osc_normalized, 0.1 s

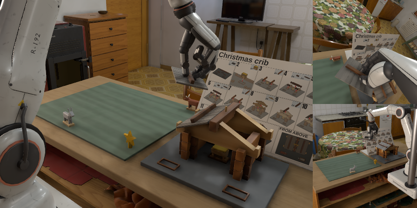R 698 28 220, -12 21 -97, 64 -73 -23, 8, tips 21 51 176, 34 80 178, 9 80 178, -15 60 80, -31 60 72. Base. Camera -101 -455 502, 72 57 -39, 62 -78 1

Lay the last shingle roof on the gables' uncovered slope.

[-0.044, -0.137, 0.024, 0.015, 0.015, -0.079, 1.00, 0.000, 0.000, 0.000, 0.000, 0.000, 0.000, 0.000, 0.000, 0.000, 0.000, 0.000, 0.000, 0.000, 0.000, 0.000, 0.000, 0.000, 0.000]
